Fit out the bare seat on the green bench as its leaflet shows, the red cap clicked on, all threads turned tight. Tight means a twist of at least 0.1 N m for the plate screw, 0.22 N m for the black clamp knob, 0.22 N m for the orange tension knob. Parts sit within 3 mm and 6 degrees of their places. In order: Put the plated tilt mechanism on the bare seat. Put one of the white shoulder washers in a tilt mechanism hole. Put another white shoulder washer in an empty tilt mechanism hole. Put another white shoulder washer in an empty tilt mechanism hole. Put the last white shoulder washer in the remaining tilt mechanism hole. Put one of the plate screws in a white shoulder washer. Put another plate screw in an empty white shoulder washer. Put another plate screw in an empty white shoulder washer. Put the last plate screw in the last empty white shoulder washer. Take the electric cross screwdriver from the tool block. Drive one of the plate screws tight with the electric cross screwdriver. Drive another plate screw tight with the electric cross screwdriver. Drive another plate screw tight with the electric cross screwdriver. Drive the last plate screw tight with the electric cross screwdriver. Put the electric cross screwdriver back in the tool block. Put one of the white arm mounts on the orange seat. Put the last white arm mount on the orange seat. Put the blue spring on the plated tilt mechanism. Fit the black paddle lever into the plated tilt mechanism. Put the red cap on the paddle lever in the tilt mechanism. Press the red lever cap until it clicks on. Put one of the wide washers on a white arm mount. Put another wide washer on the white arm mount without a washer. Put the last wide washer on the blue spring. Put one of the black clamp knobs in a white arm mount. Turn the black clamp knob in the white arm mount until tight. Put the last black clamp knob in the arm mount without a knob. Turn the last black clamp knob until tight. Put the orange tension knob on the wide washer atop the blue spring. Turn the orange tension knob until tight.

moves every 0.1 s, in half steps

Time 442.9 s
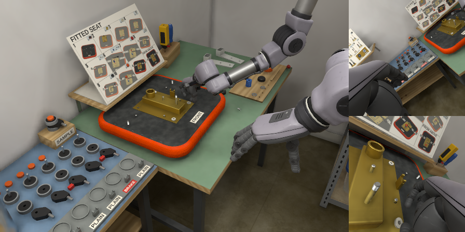C538 R510703540497600502456497590015t515526608i523569611m505544574r489540566l473538559e599629523 L544622371496600492587500451096t515512623i526395624m505394625r484394622l460398603e636613366

hold
hold
hold
R497510482
R494520466
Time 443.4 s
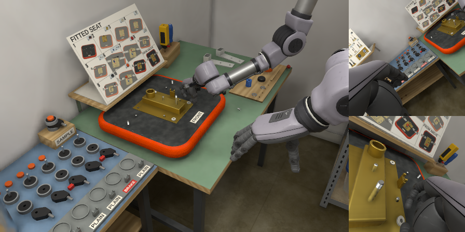C538 R509704538498600502456497590014t515526608i523567610m505544574r489540566l473538559e599629522 L544622371496600492587500451096t515512623i526395624m505394625r484394622l460398603e636613366

R496526464
R498524476
R503516491
R504508499
R507504503
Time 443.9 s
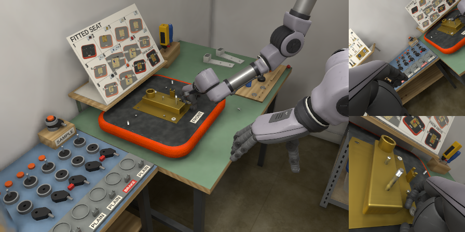C538 R510709534498600502456497590014t515526608i523567610m505544574r489540566l473538559e596628518 L544622371496600492587500451096t515512623i526395624m505394625r484394622l460398603e636613366

R507502503
hold
R500498500i500499500
R498496500
R494490501
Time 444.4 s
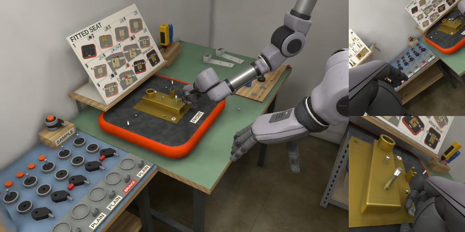C538 R510708534498600503456497590013t516527608i523566610m505544574r489540566l473538559e596628519 L544622371496600492587500451096t515512623i526395624m505394625r484394622l460398603e636613366

R495484509
R499480520
R503482530
R503488530
R501494518
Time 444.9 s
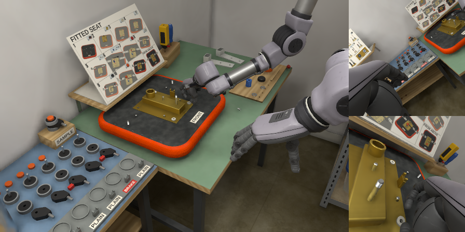C538 R510704540497600502456497590013t516527608i523566610m505544574r489540566l473538559e599629522 L544622371496600492587500451096t515512623i526395624m505394625r484394622l460398603e636613366

hold
hold
hold
R514490512t500499500i500501500
R531480525500504500500
R555484545500508500500
